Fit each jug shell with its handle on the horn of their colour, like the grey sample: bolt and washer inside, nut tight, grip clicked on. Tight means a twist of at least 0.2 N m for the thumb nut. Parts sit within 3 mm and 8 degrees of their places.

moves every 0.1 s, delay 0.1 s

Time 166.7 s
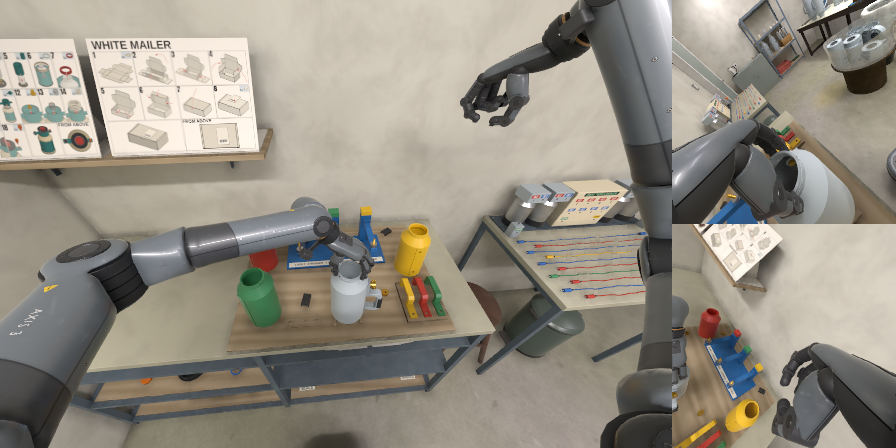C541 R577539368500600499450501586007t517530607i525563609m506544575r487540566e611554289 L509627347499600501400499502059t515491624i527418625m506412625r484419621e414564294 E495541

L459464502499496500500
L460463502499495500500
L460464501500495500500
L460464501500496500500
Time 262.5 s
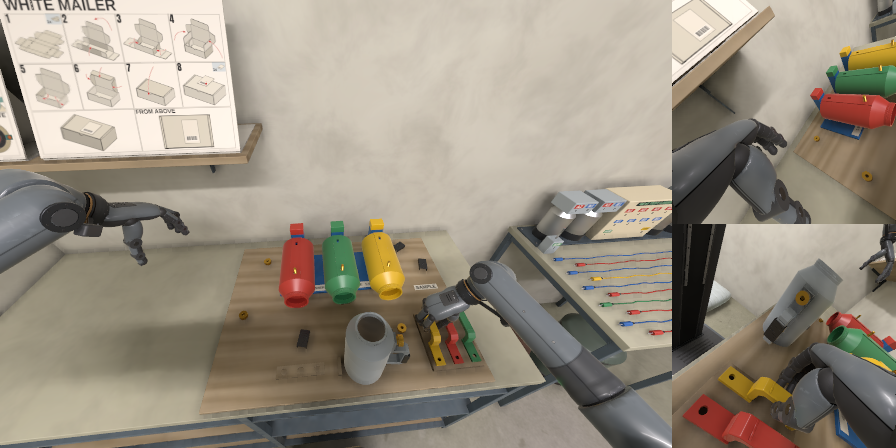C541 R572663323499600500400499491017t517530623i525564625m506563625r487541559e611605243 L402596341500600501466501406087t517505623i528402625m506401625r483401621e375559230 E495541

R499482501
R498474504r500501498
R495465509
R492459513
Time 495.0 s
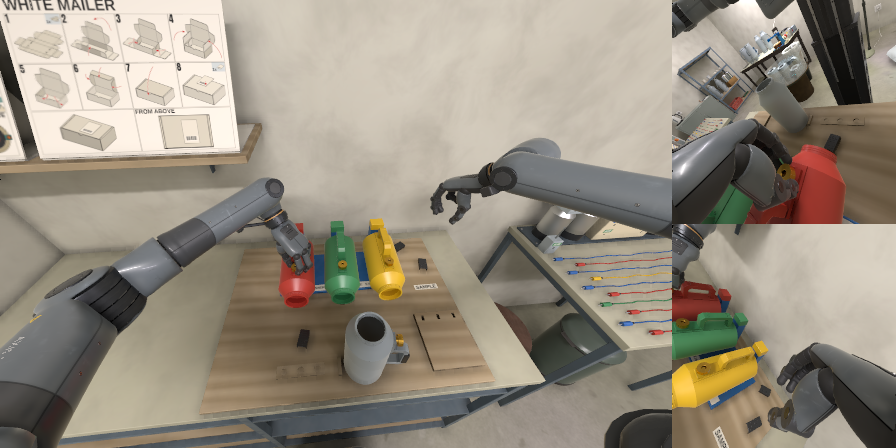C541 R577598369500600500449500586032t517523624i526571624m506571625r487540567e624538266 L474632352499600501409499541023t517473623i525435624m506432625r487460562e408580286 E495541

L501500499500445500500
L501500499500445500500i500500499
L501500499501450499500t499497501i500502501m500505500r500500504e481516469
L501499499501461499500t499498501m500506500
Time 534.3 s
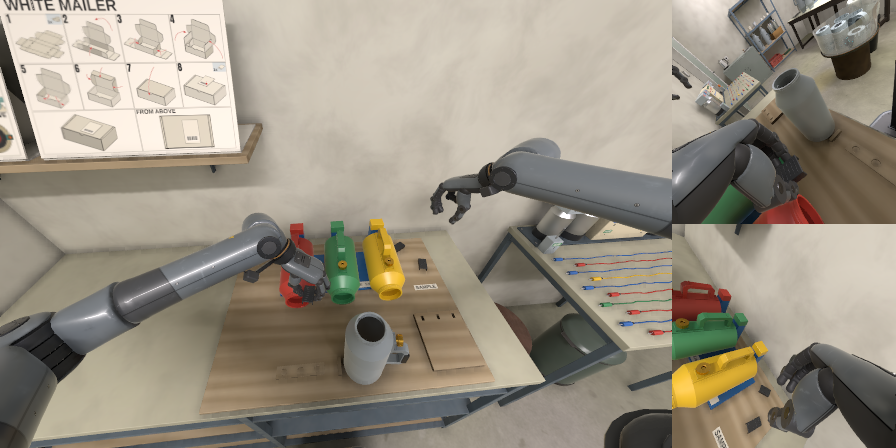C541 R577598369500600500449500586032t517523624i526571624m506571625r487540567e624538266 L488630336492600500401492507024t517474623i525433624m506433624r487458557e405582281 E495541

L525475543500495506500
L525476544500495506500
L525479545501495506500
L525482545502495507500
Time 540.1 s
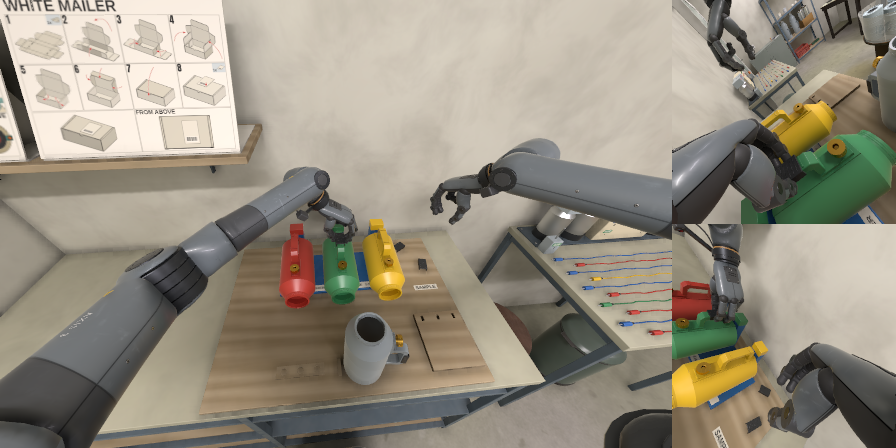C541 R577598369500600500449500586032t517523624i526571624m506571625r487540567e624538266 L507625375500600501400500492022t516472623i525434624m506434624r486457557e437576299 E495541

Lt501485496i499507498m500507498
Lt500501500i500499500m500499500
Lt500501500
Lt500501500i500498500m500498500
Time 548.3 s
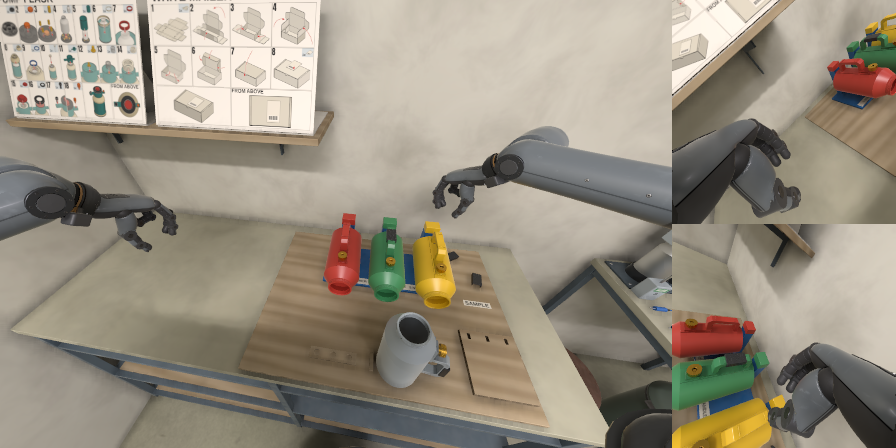C541 R577591369500600500449500586032t517523624i526571624m506571625r487540567e624537266 L402589340501600501466501406039t517481623i526426624m506425624r487460567e377537229 E495541

Re499513499 Le502512500
Re499515499 L500499501e501513500
Re500516500 Le501515501
Re499516500 Le501517501
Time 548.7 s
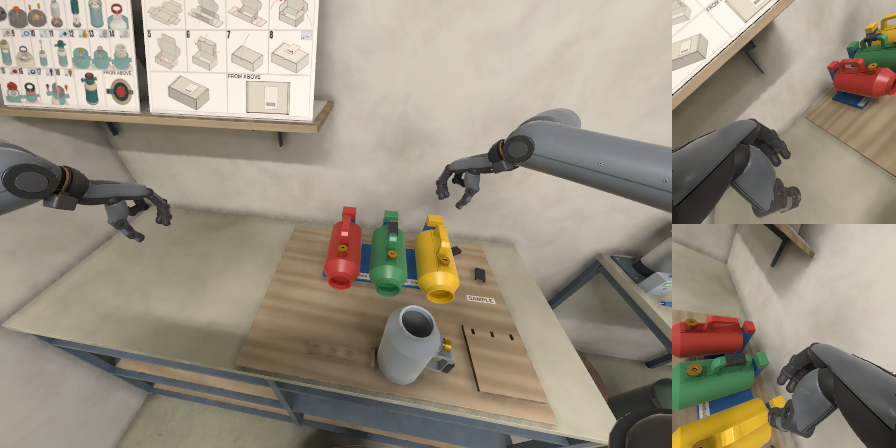C541 R577583369500600500449500586032t517523624i526571624m506571625r487540567e624535265 L402581341501600501466501406039t517481623i526426624m506425624r487460567e378535229 E495541

Re499517500 Le500520501
Re499518501 Le500521502
Re499518501 Le499523503
Re499517502 Le499524503
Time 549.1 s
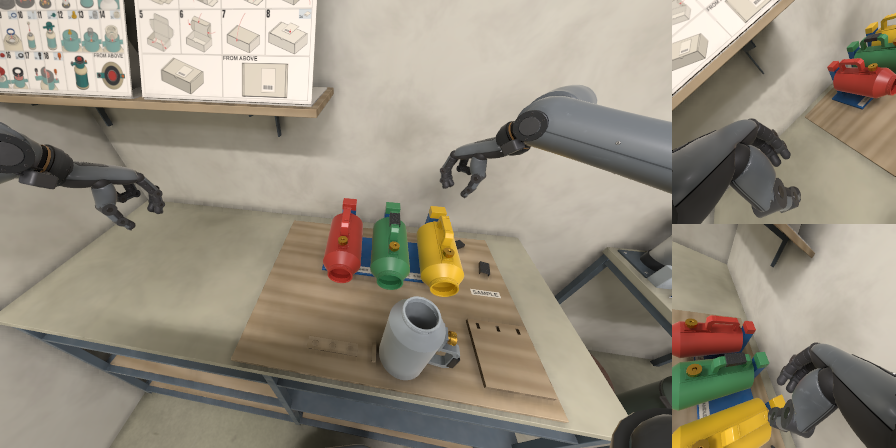C541 R577574369500600500449500586032t517523624i526571624m506571625r487540567e623534265 L402572340501600501466501406039t517481623i526426624m506425624r487460567e378535230 E495541

Re499516502 Le499523504
Re498516502 Le499522505
Re498517502 Le499524506
Re498519503 L499500500e499526507
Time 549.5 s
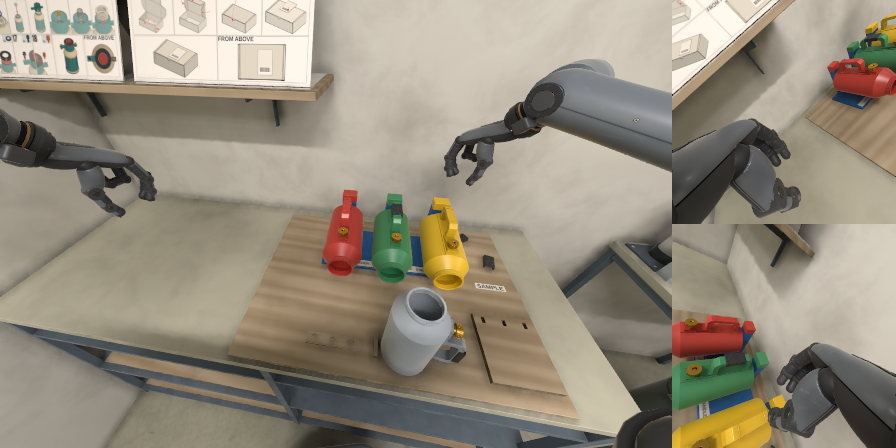C541 R577565369500600500449500586032t517523624i526571624m506571625r487540567e623532266 L402563340501600501466502406039t517481623i526426624m506425624r487460567e377536232 E495541

Re498519504 Le499527508
Re498519504 Le499526509
Re498518504 Le499525509
R501500500e498517504 Le500523509
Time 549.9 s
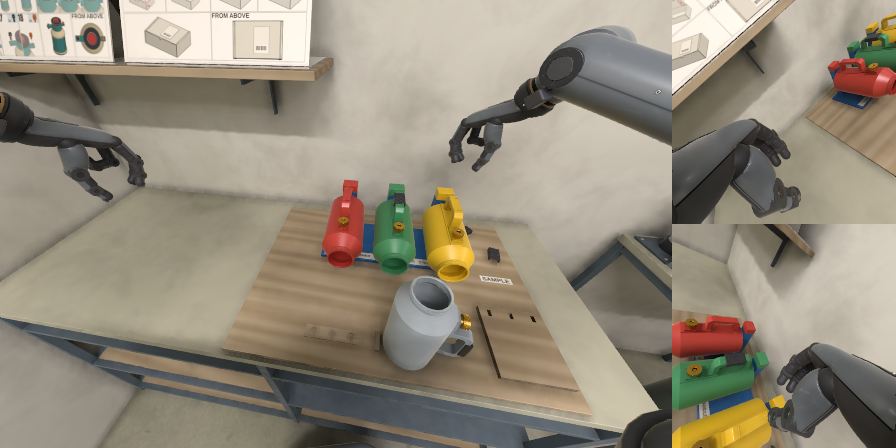C541 R577557369500600500449500586032t517523624i526571624m506571625r487540567e622532268 L402555340501600501466501406039t517481623i526426624m506425624r487460567e377539235 E495541

Re497516504 Le500522510
Re497517505 Le501522511
Re497518506 L500500501e501523512
Re497517506 Le501521512
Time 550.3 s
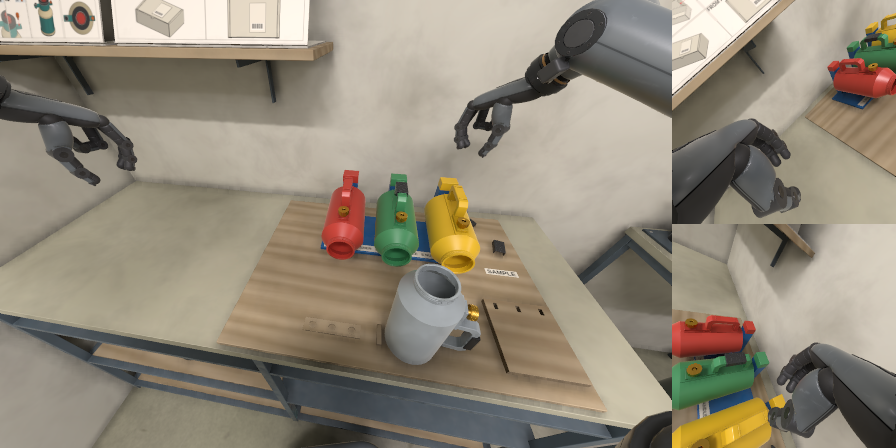C541 R577548369500600500449500586032t517523624i526571624m506571625r487540567e621530270 L402546340501600501466501406039t517481623i526426624m506425624r487460567e377540240 E495541

R500500500e497515505 Le501519510
Re497513504 Le502516509
Re497511504 Le502513508
Re498509503 Le501510506
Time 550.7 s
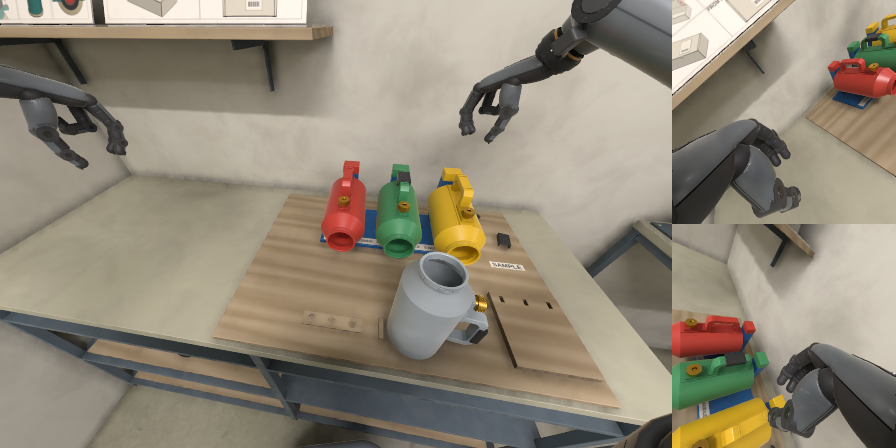C541 R577541369500600500449500586032t517523624i526571624m506571625r487540567e619529272 L402539340501600501466501406039t517481623i526426624m506425624r487460567e378540244 E495541

Re499507502 Le501507504
R500501500
R500501500e499503501 Le500504502
Re499502500
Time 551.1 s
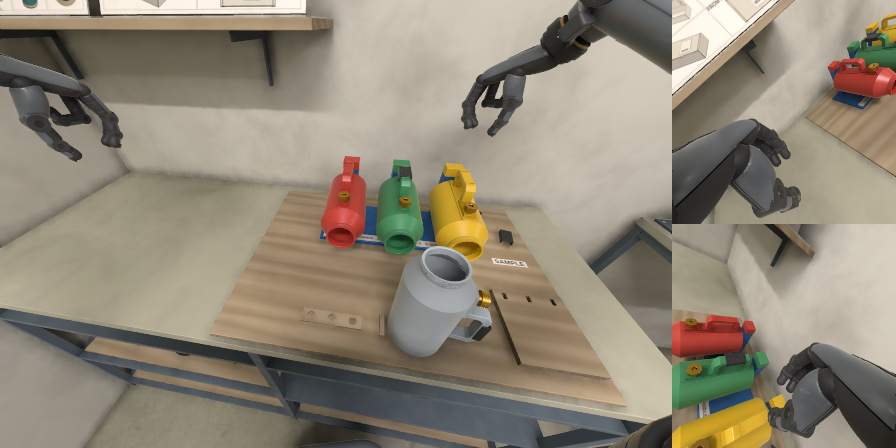C541 R577539369500600500449500586032t517523624i526571624m506571625r487540567e619529273 L402537340501600501466501406039t517481623i526426624m506425624r487460567e378540245 E495541

hold
hold
hold
R501501499t499499500i500501500m500501500
R505504499500499500500t499496500i500504500m500505500
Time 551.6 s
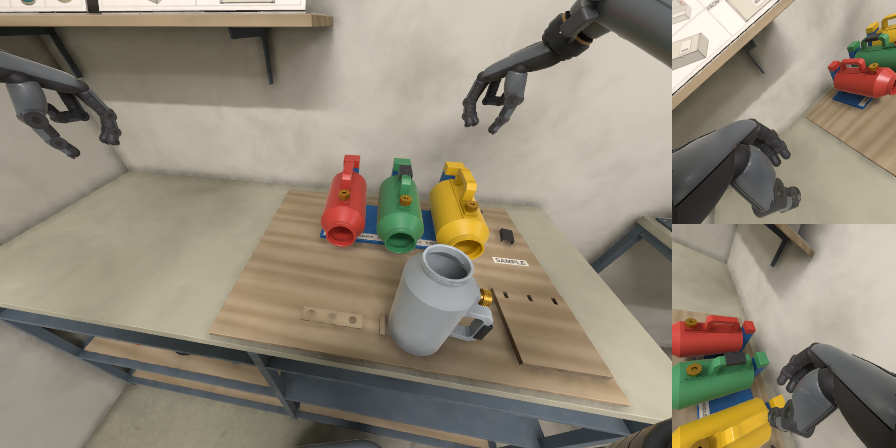C541 R577538369500600500449500586032t517523624i526571624m506571625r487540567e619528273 L402536341501600501466501406039t517481623i526426624m506425624r487460567e378540246 E495541

R510509500500496500500
R519519500500493500500i500503500m500503500
R527528499500490500500t500498500
R533535498500488500500
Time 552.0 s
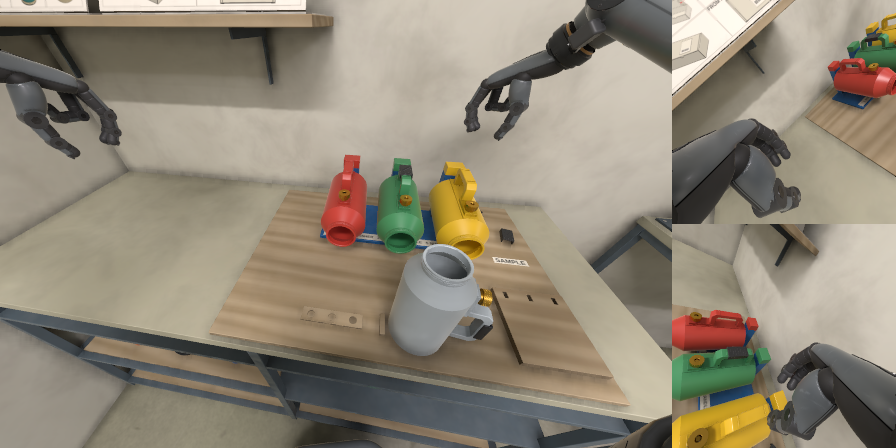C541 R583544369500600500442500582040t516519624i526575624m506575625r487540567e621530270 L402536340501600501466501406039t517481623i526426624m506425624r487460567e378540246 E495541

R535540498500488500500
R535542499500488500500
R535542499500487500500
R535543499500487500500
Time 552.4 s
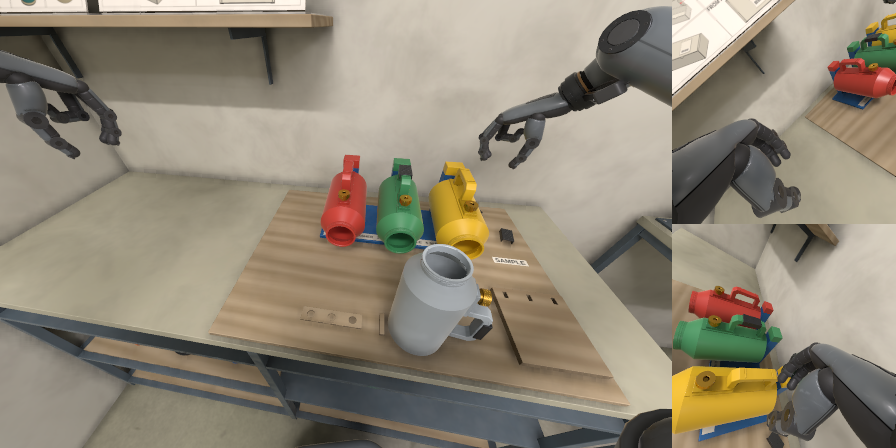C541 R598561369500600500428500570040t516518624i526575624m506575625r487540567e623534267 L402536340501600501466501406039t517481623i526426624m506425624r487460567e378540246 E495541

R533544499500488500500
R532544499500488499500
R530545499500489499500
R529546499500489500500
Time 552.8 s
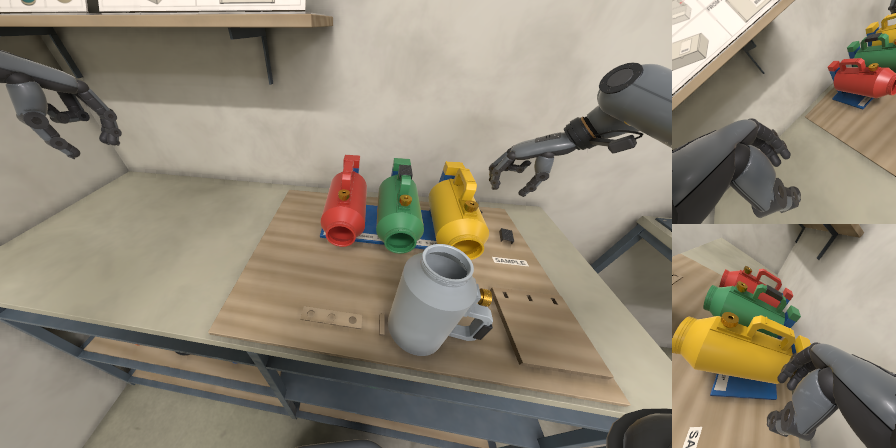C541 R612580368500600500417500556040t516518624i526575624m506575625r487540567e623539271 L402536340501600501466501406039t517481623i526426624m506425624r487460567e378540246 E495541

R527547499500490500500
R525544499500491499500e494516517
R521538499500492499500
R515527500500494499500
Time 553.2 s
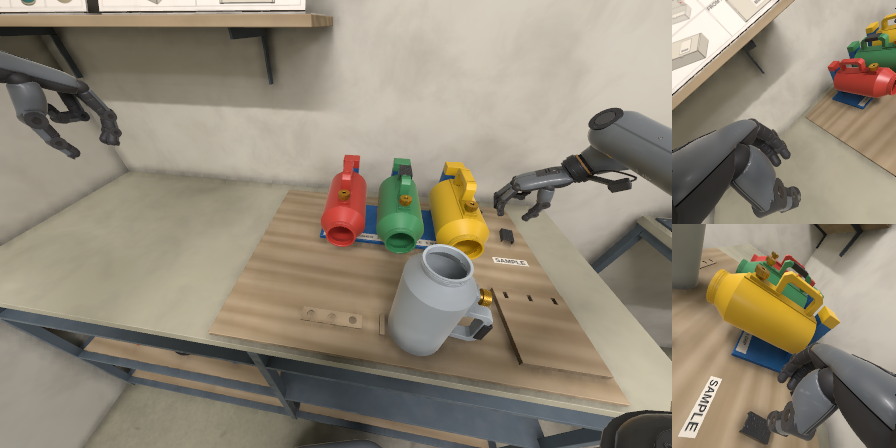C541 R623600368499600500410499543041t516518624i526575624m506575625r487540567e620547278 L402536340501600501466501406039t517481623i526426624m506425624r487460567e378540245 E495541

R509518499
R504508500500499500500
hold
hold
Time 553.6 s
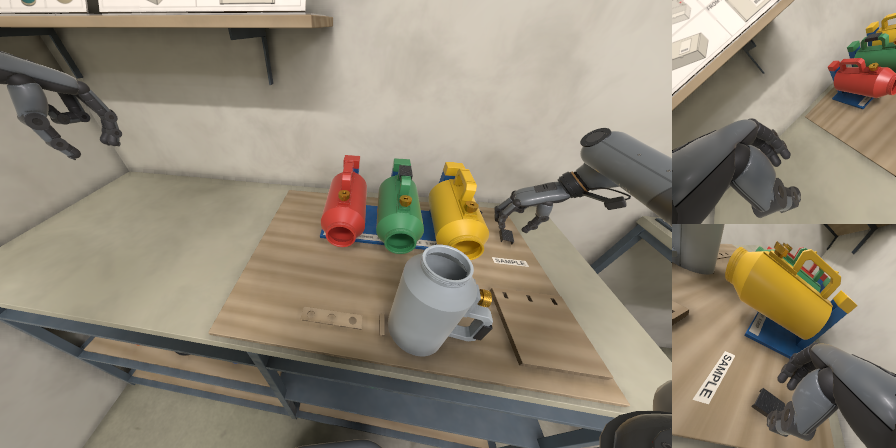C541 R627607368499600500408499539041t516518624i526575624m506575625r487540567e618550280 L402536340501600501466501406039t517481623i526426624m506425624r487460567e378540245 E495541

hold
R499502500
R499506500
R500511500
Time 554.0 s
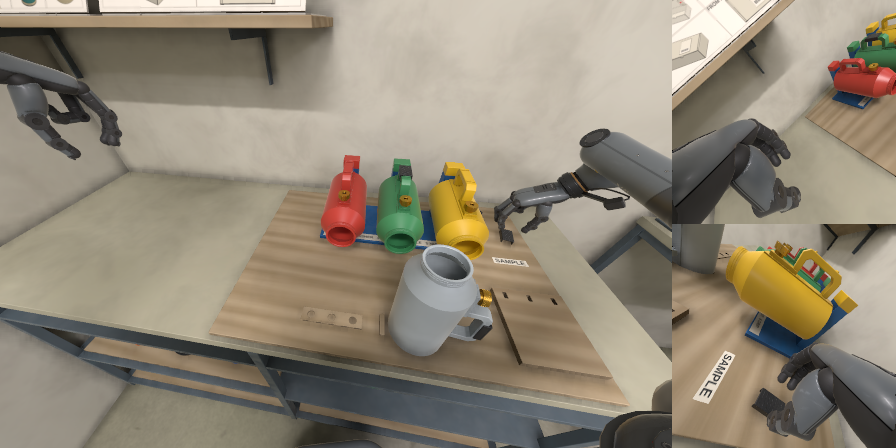C541 R626608368499600500408499539041t516518624i526575624m506575625r487540567e619550280 L402536340501600501466501406039t517481623i526426624m506425624r487460567e378540245 E495541

R500514500
R500515500500499499500
R500514500
R500510500500500500500
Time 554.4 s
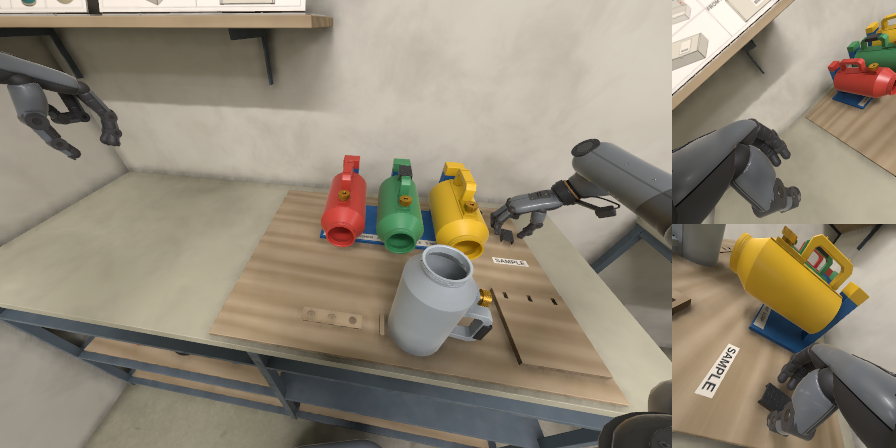C541 R626614368500600500408500538041t516518624i526575624m506575625r487540567e618553281 L402536340501600501466501406039t517481623i526426624m506425624r487460567e378540245 E495541

R500505500
R500502500
hold
hold
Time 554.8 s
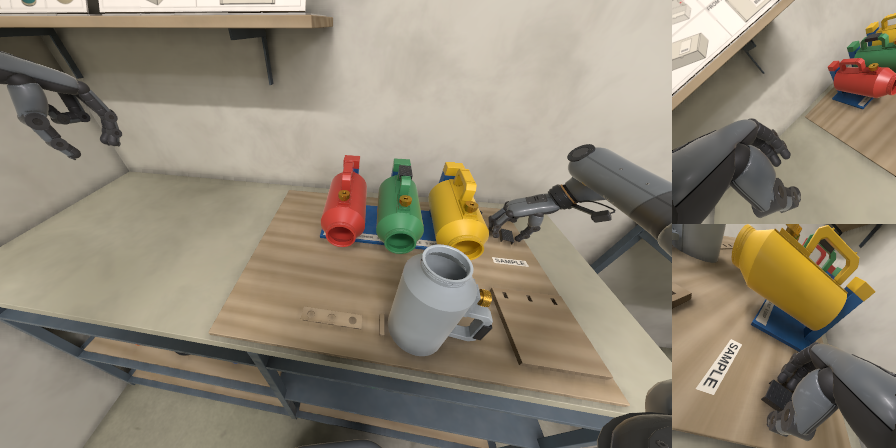C541 R626616368500600500408500539041t516518624i526575624m506575625r487540567e618554281 L402536340501600501466501406039t517481623i526426624m506425624r487460567e378540245 E495541

Rt500506500i500496500m500495500
hold
Ri500496500m500495500
Rt500505500i500496500m500495500
Rt500504500i500496500m500495500
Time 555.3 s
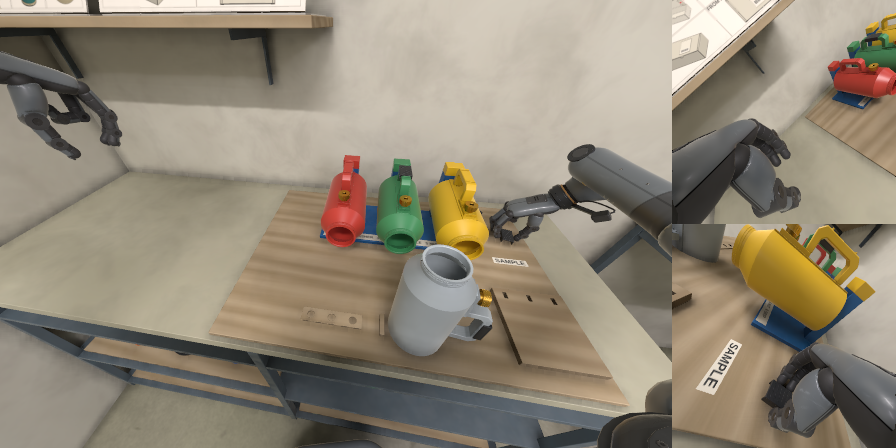C541 R626616368500600500408500539031t516523624i526571624m506570625r487540567e618554281 L402536340501600501466501406039t517481623i526426624m506425624r487460567e378540245 E495541

Rt500504500i500496500m500495500
Rt501500500i500496500m500500499
Rt501504499i500499500m500498499
Rt501510497i500498499m500496498r500500498
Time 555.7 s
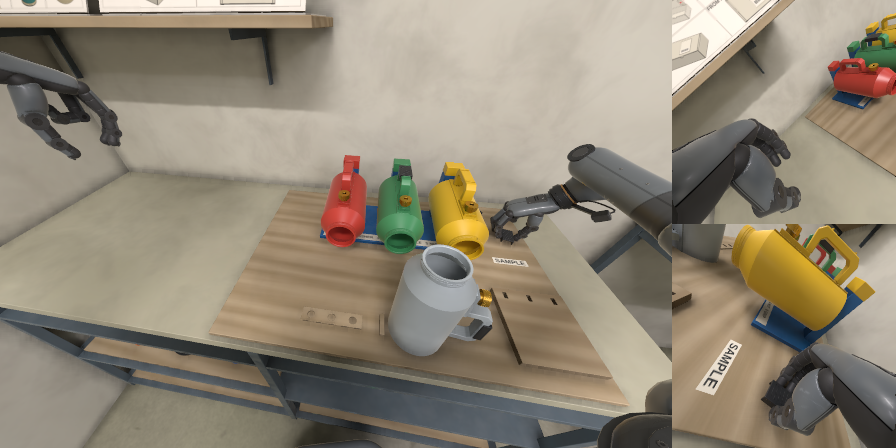C541 R626616368500600500408500539027t517524624i525567625m506567624r487540567e618554281 L402536340501600501466501406039t517481623i526426624m506425624r487460567e378540245 E495541

Rt501516496i500495499m500493498r500500497
Rt501516496i499493498m500492498
Rr500500497
Rr500500497
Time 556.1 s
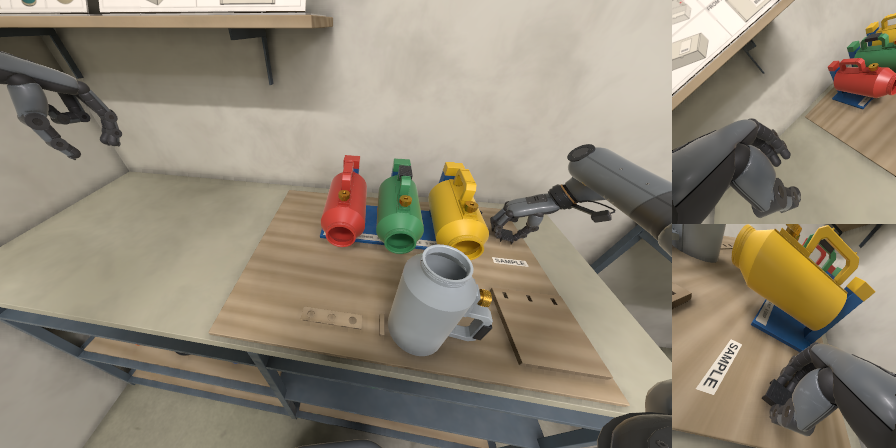C541 R626616368500600500408500539024t517527623i525568624m506567625r487540563e618554281 L402536340501600501466501406039t517481623i526426624m506425624r487460567e378540245 E495541

Rm500492497
Rr500500497
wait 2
Rr500501498
hold
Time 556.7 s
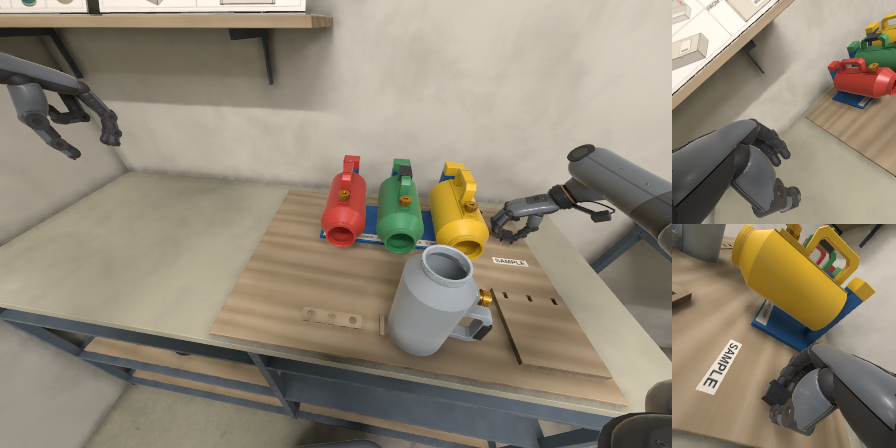C541 R626616368500600500408500539024t517527623i525567624m506567624r487541558e618554281 L402536340501600501466501406039t517481623i526426624m506425624r487460567e378540245 E495541

hold
R501496499t501515496r500501498
R500491499
R496482500
R492473500500498501500
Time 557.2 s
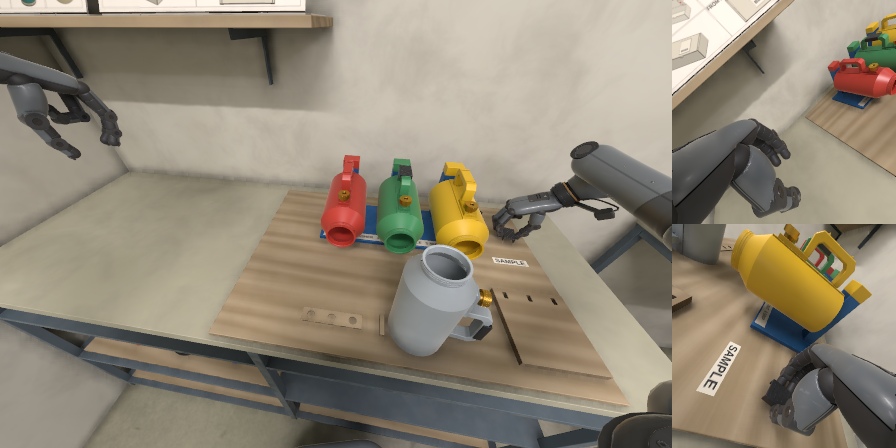C541 R626612368500600500408500539024t517527623i525567624m506567624r486542556e618552280 L402536340501600501466501406039t517481623i526426624m506425624r487460567e378540245 E495541

R487464500501497502500
R481459500501496503500e502483496
R477456500501496504500e501482496
R474455499501495505500
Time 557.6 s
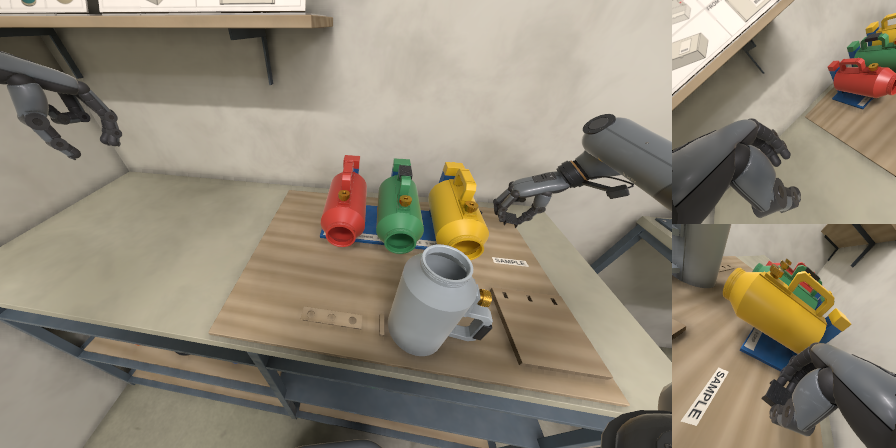C541 R618595368496600501406496533024t517527623i525567624m506567624r486542556e619545278 L402536340501600501466501406039t517481623i526426624m506425624r487460567e378540246 E495541

R473455500501495506500
R472456500501495506500
R470457500501494506500
R467459500501494506500
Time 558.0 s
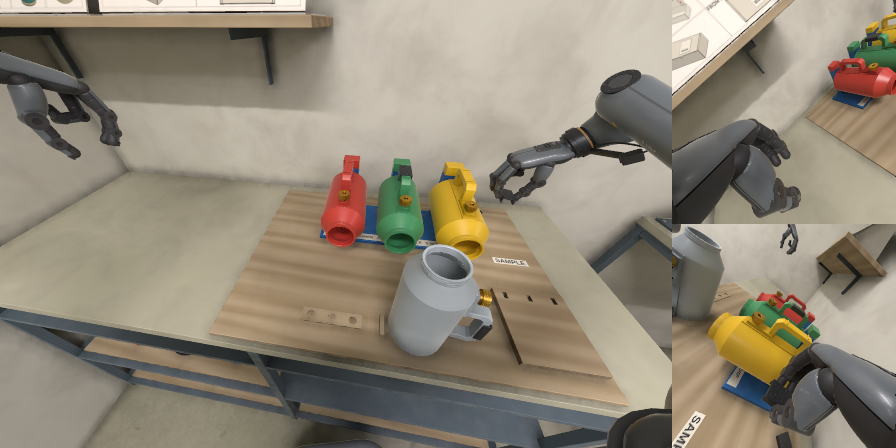C541 R606576368487599502404487526024t517527623i525567624m506567624r486542556e619541278 L402536340501600501466501406039t517481623i526426624m506425624r487460567e378540246 E495541

R464462500502494506500
R463466500502493507500
R464473501502493507500e494493506
R467481501502494506500
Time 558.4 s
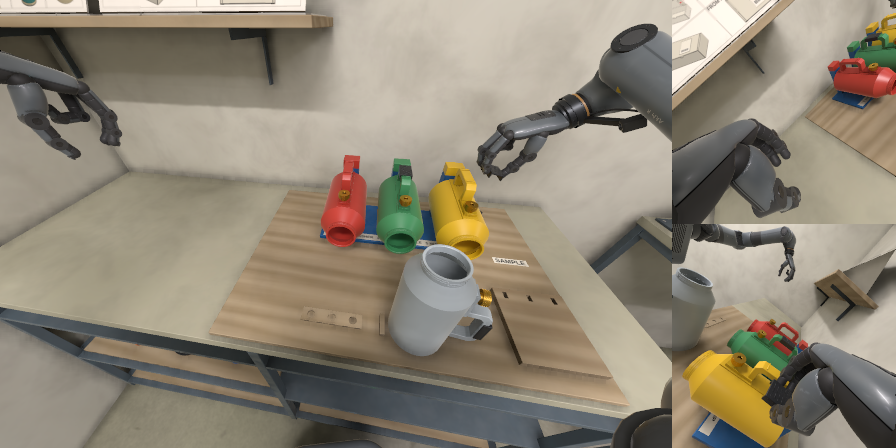C541 R590561368478597503404478515024t517527623i525567624m506567624r486542556e617538281 L402536340501600501466501406039t517481623i526426624m506425624r487460567e378540246 E495541

R475492500502496504500
R484502500501497503500
R493507500
R498506500
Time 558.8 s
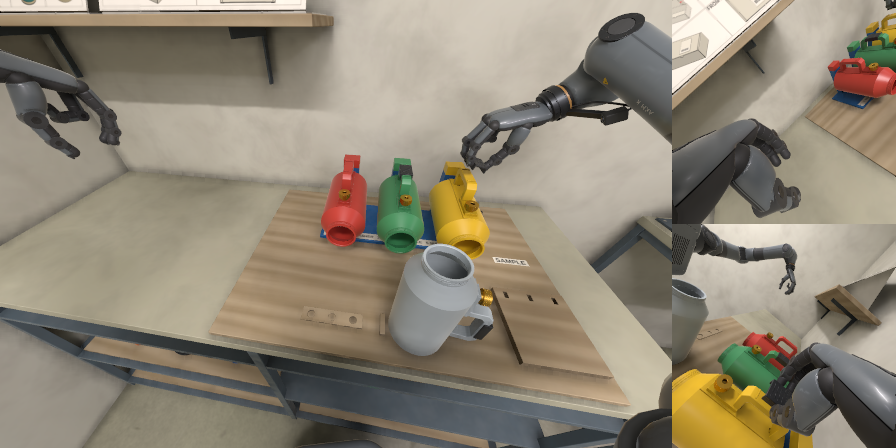C541 R582559368474596504404473511024t517527623i525567624m506567624r486542556e616538281 L402536340501600501466501406039t517481623i526426624m506425624r487460567e378540246 E495541

R500504500501500501500
hold
R501500500500500500500
hold
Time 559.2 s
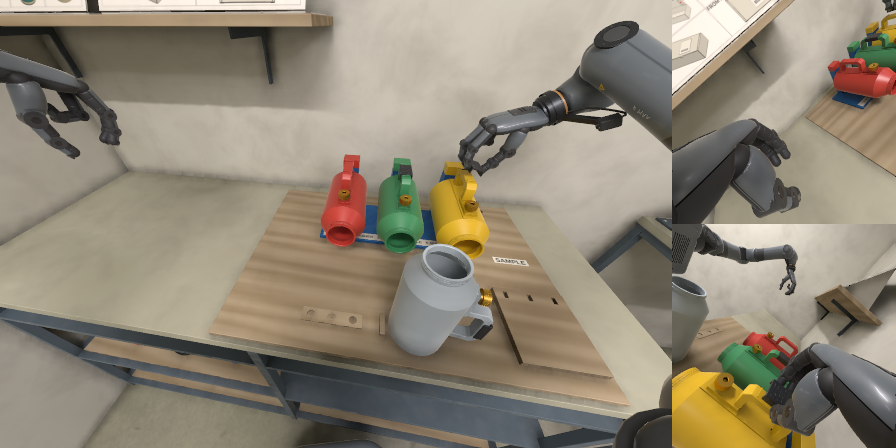C541 R582560368473596505404473510024t517527623i525567624m506567624r486542556e617539281 L402536341501600501466501406039t517481623i526426624m506425624r487460567e378540246 E495541

R500500500
hold
R500501499
R501503499500501500500
R501505500500502500500
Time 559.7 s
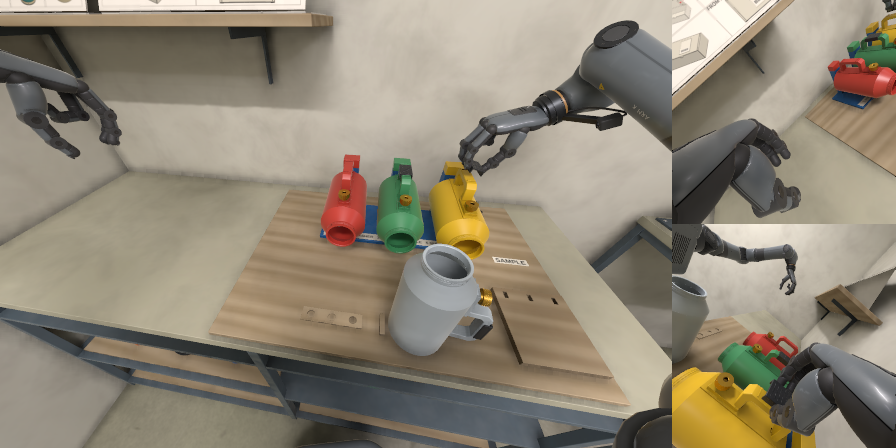C541 R582561368473596504404473510024t517527623i525567624m506567624r486542556e617539281 L402536340501600501466501406039t517481623i526426624m506425624r487460567e378540246 E495541

R501507500500503501500
R501507500
R500506499
R498503500
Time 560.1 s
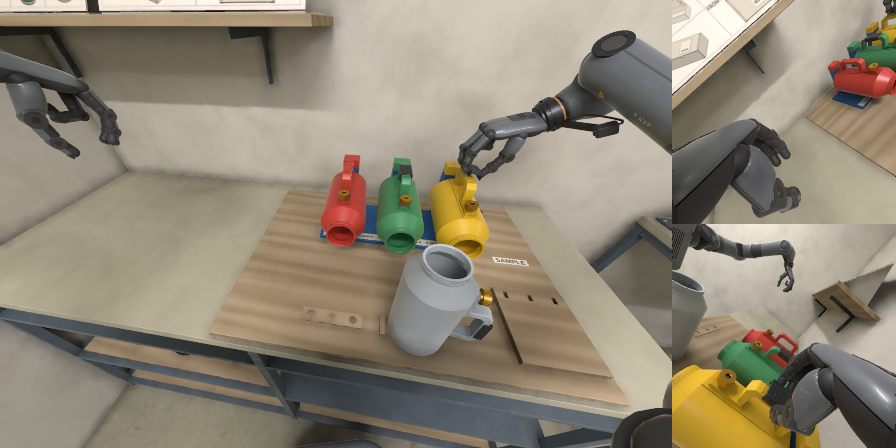C541 R583564368472596505405472513024t517527623i525567624m506567624r486542556e618540279 L402536340501600501466501406039t517481623i526426624m506425624r487460567e378540246 E495541

R497501501
R496500501500500498500
R496500500499500496500
R496500500498500491500
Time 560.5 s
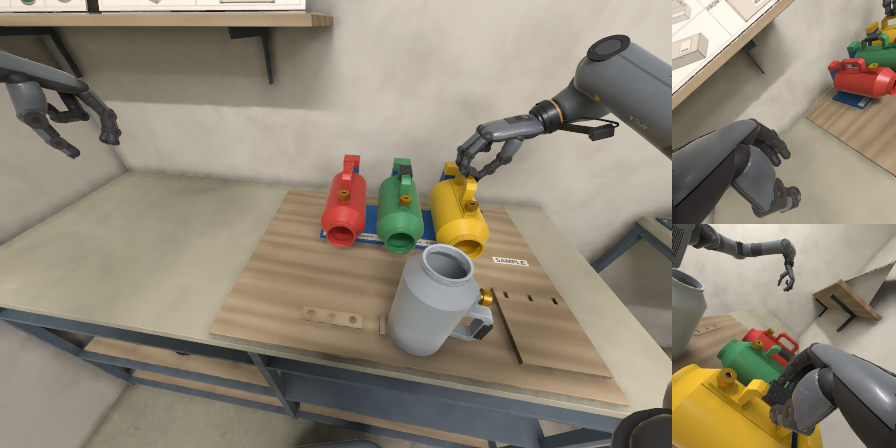C541 R581564368474596505404474514024t517527623i525567624m506567624r486542556e618539279 L402536340501600501466501406039t517481623i526426624m506425624r487460567e378540246 E495541

R495501501498500487500
R495503501498500485500t500515496i500493498r500501500
R496504501498500486500
R498504500498500490500
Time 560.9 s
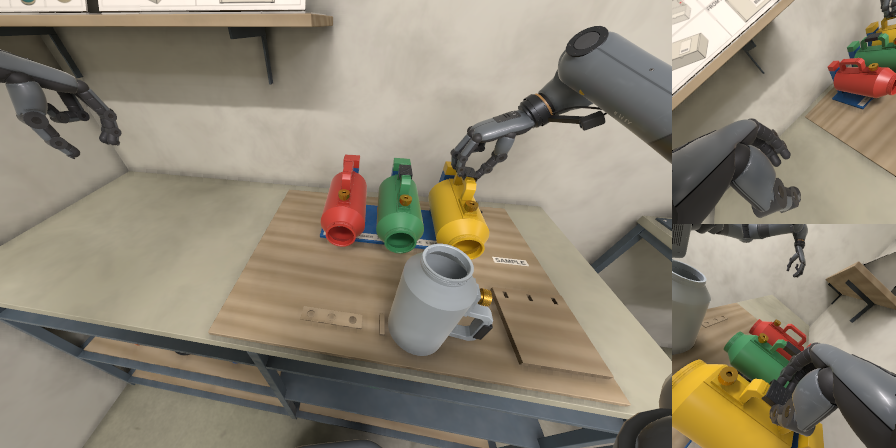C541 R580565368493600502401492514024t516527623i525567624m506567624r486543556e616538282 L402536340501600501466501406039t517481623i526426624m506425624r487460567e378540246 E495541

R499503500499500495500
hold
hold
R499501500500499500500t502520494i499491497m500490496r500500501
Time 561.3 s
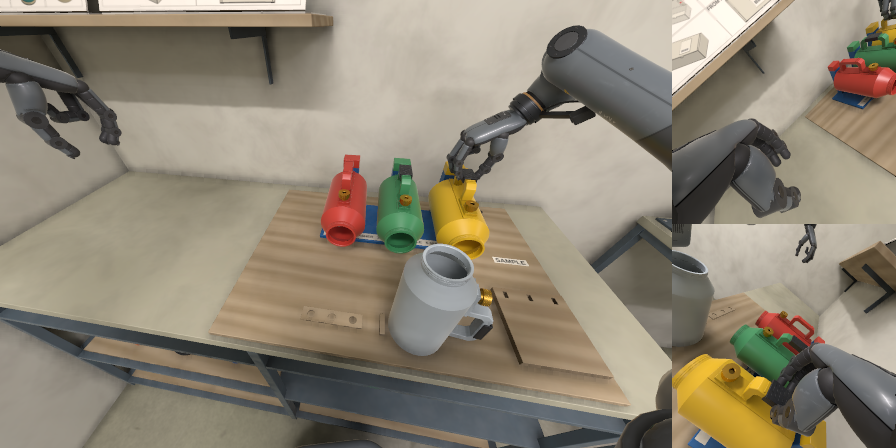C541 R580566368500600501401499514024t516527623i525567624m506567624r486543556e615538283 L402536341501600501466501406039t517481623i526426624m506425624r487460567e378540246 E495541

R498502501500498500500t505536485i499482494m500482492r500499502
R497507501t508550472i498474490m500474487r500499501
R498512500500499500500t508550471
R499516500i498474489
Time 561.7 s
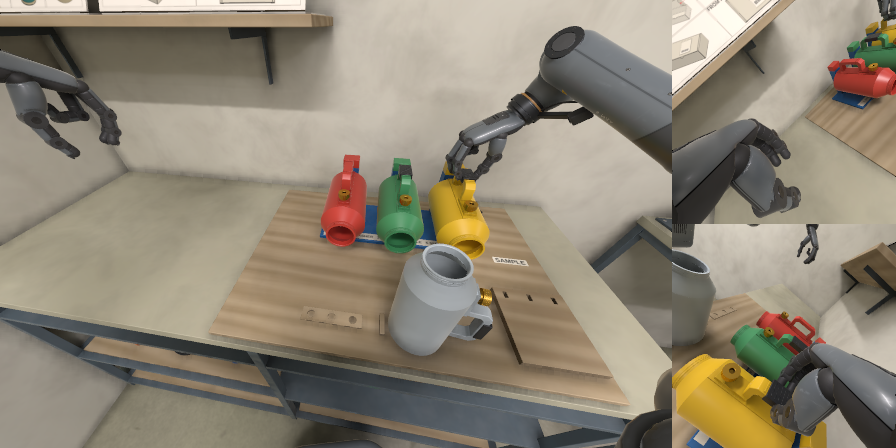C541 R579567369500600501401499512022t515527623i525566624m506566624r487542558e615538283 L402536341501600501466501406039t517481623i526426624m506425624r487460567e378540246 E495541

R499521501t509550471i498475490r500501499 L500501502
R499523501
R499523502
hold
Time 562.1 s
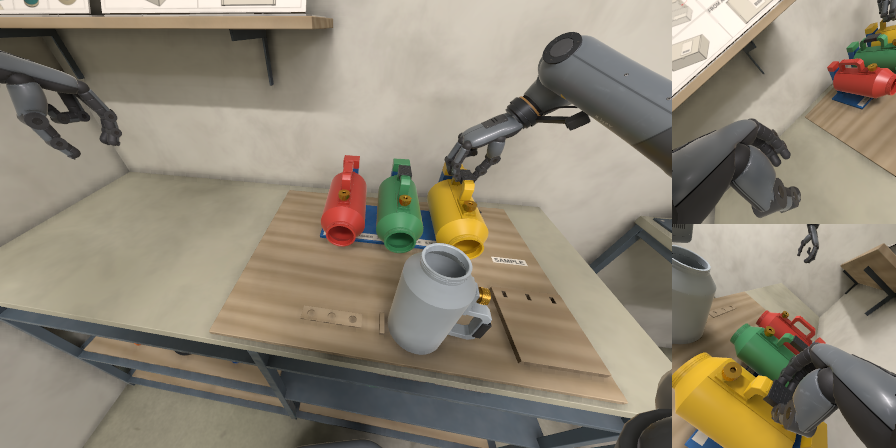C541 R579568369499600503401499513022t514527623i525565623m506565623r486543557e616539284 L402536341501600501466502406039t517481623i526426624m506425624r487460567e378540247 E495541

hold
R500516502
R500510501
R499504502
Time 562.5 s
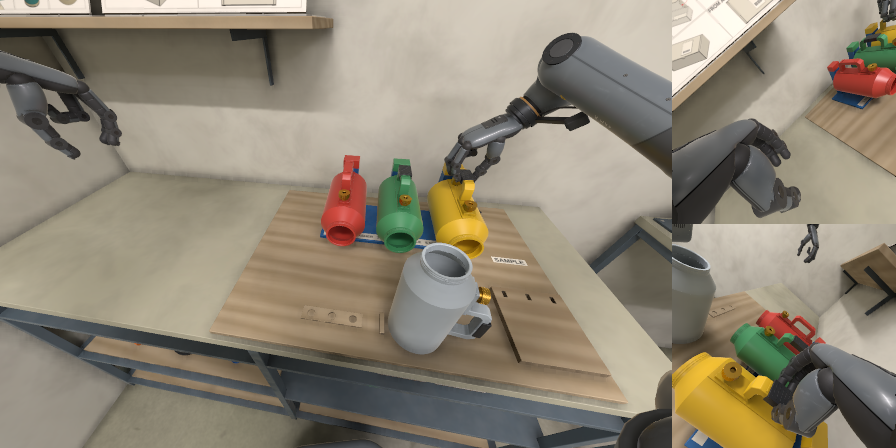C541 R579568369499600503401499513022t514527623i525565623m506565623r486543557e616539284 L402536341501600501466502406039t517481623i526426624m506425624r487460567e378540247 E495541

R499498501e498495503
R500496501
R500496501
R501496500 L501500500
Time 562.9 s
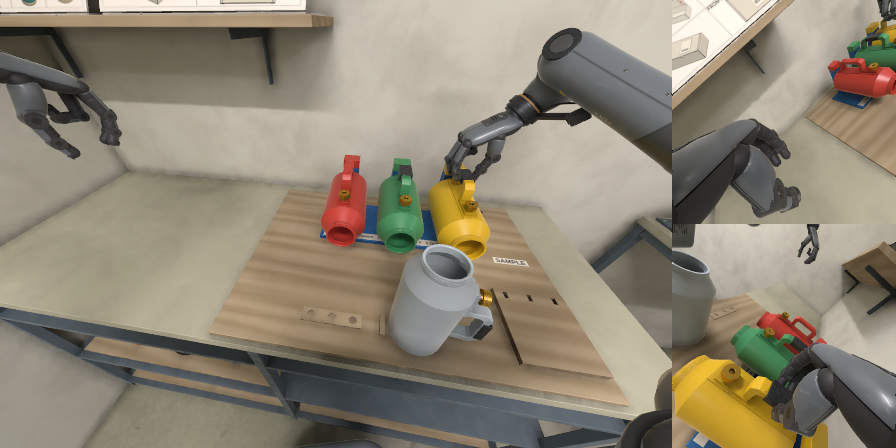C541 R579567368500600500401500512022t514527623i525566624m506566624r486543557e615538283 L402536341501600501466501406039t517481623i526426624m506425624r487460567e378540246 E495541

hold
hold
hold
R501498500500500501500
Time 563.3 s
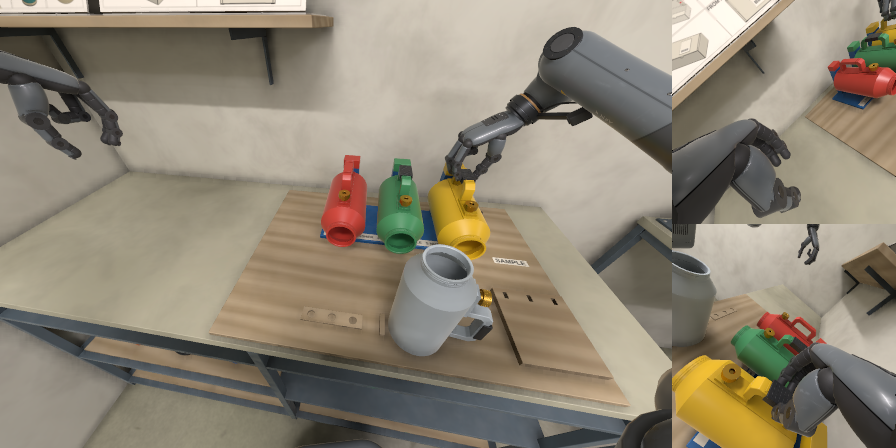C541 R579567368499600500401499512022t514527623i525566624m506566624r486543557e615538283 L402536341501600501466501406039t517481623i526426624m506425624r487460567e378540246 E495541

R502498500
R502499500501500502500i498474490m500474487
R502500499501500502500
R502500499500500502500
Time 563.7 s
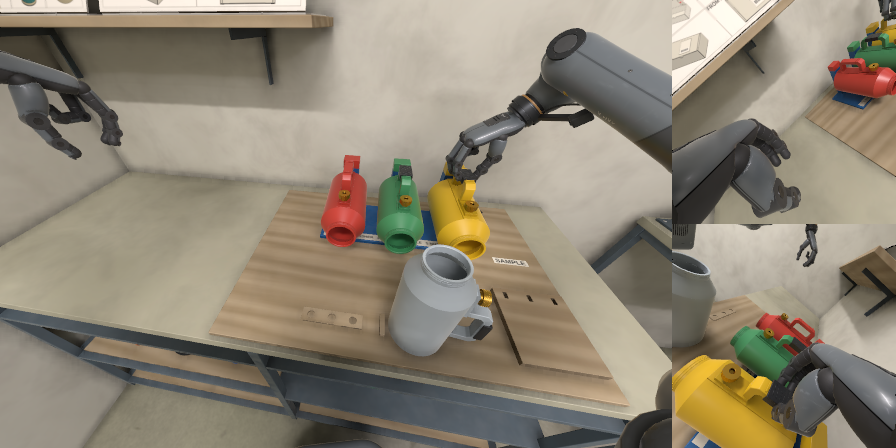C541 R580567368497600501401497512022t514527623i525566624m506566624r486543557e616538282 L402536341501600501466501406039t517481623i526426624m506425624r487460567e378540246 E495541

Rt507540482i498480493m500480491
R500500500t502515496i499493498m500493498
R499500500t500499500i500501500m500501500 L499500499
Rt500499500
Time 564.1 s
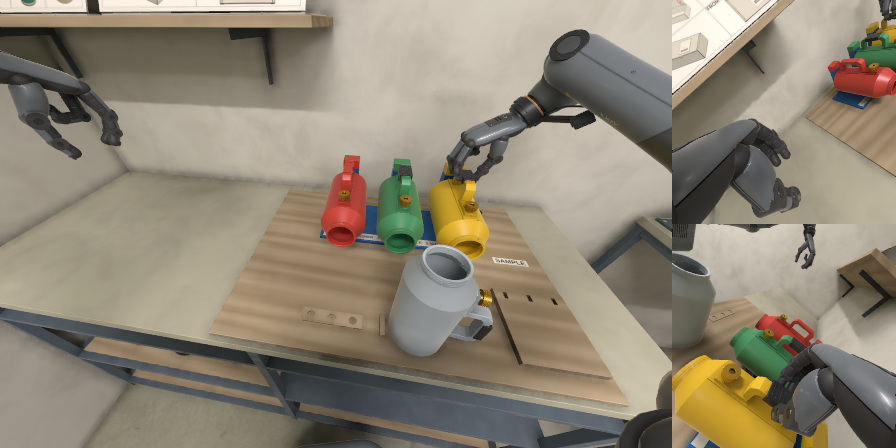C541 R579567368496600501401496512025t515526623i525567624m506567624r486543557e616538282 L402536341501600501466501406039t517481623i526426624m506425624r487460567e378540245 E495541

Rt500499500i500502500m500502500
Rt500499500i500502500m500502500
Rt500495499i501506500m500506500r500499501
Rt501492499i501508500m500508500r500499505
Rt502495500i500505500m500505500
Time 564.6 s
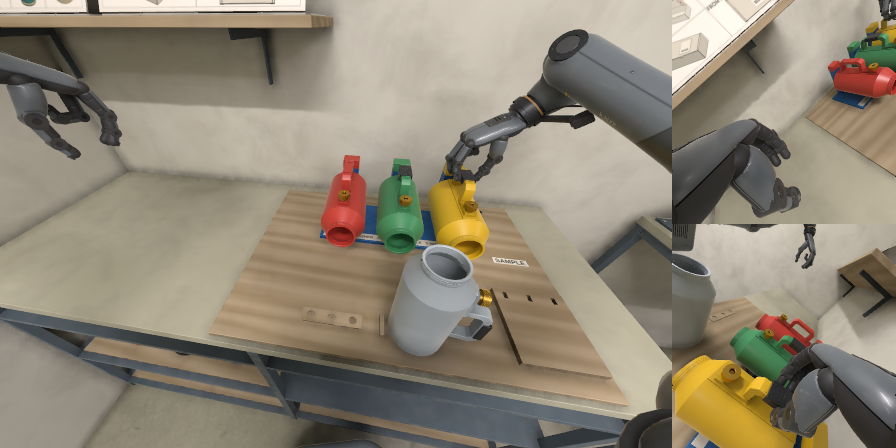C541 R579567368496600501401496512033t514522623i526571624m506571624r486543557e615538282 L402536340501600501466501406039t517481623i526426624m506425624r487460567e378540245 E495541

Rt502499500i500501500m500501500r500499505
Rr500499505
R501497500t501501500r500499504
R501493500r500499503
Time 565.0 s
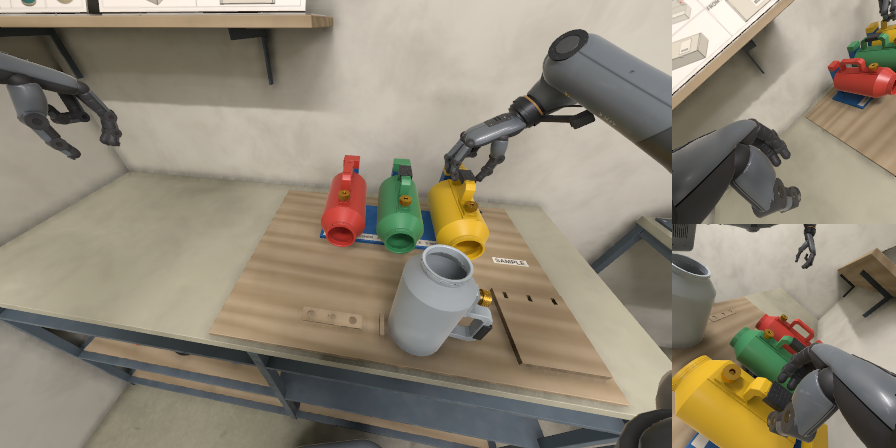C541 R579567368496600501401496512039t516519623i526574624m506574624r487541564e615538283 L402536340501600501466501406039t517481623i526426624m506425624r487460567e378540245 E495541

R500488500r500499502
R500485499
R500486499
R501491500
